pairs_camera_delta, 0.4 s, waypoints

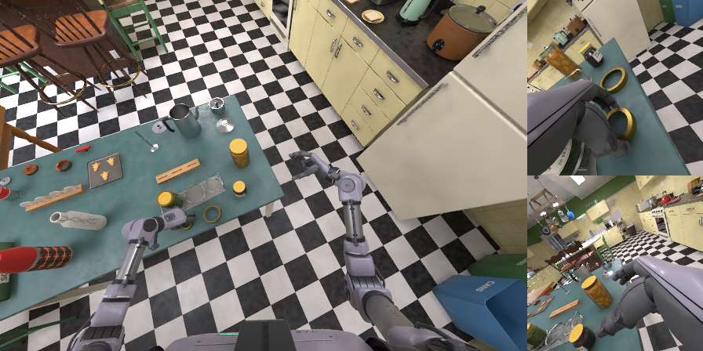R 124 -35 711, -89 20 40, -4 -93 37, 84, tips 15 -1 126, 25 96 126, 5 98 126, -11 40 65, -27 38 59. L -374 229 846, 0 37 93, -83 52 -21, 58, tips 15 -9 124, 24 -83 125, 5 -83 125, -11 -40 66, -27 -37 59. Base. Camera 888, 0 -37 -93

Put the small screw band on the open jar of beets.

R: position x=-62 y=+22 z=+54 rotation rx=+0.4 ry=-5.3 rz=-6.3 grip=-21 thumb thumb_x=+0 thumb_y=+8 thumb_z=+0 index index_x=-1 index_y=-4 index_z=+0 middle middle_x=+0 middle_y=-6 middle_z=+0 ring ring_x=+0 ring_y=+0 ring_z=-1 little little_x=+0 little_y=+0 little_z=-2 | L: position x=+40 y=-32 z=-43 rotation rx=+2.1 ry=+4.5 rz=+3.7 grip=-18 thumb thumb_x=+2 thumb_y=-24 thumb_z=-3 index index_x=-1 index_y=+10 index_z=-1 middle middle_x=+0 middle_y=+10 middle_z=-2 ring ring_x=+0 ring_y=+0 ring_z=-3 little little_x=+0 little_y=+0 little_z=-3 | base forward=+0 left=+0 turn_left=+0.0
